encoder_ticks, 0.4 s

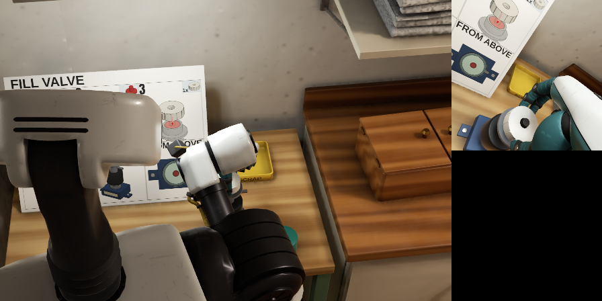R joints 7 12 113 -4 -87 25, 456 -321 161, 0 0 -100, 91 -41 0, 41, tips 14 18 124, 25 74 125, 7 74 125, -10 40 59, -21 40 53. Torso joints 459. Base. Camera -419 8 1187, 66 -24 -71, -34 -94 0
2131,2180,3333,1999,1064,2335,41,14,18,124,25,74,125,7,74,125,-10,40,59,-21,40,53,459,0,0,2048

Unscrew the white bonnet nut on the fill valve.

2108,2433,3331,2547,1168,1938,27,18,56,111,22,52,119,6,53,117,-10,42,57,-21,41,52,459,0,0,2048
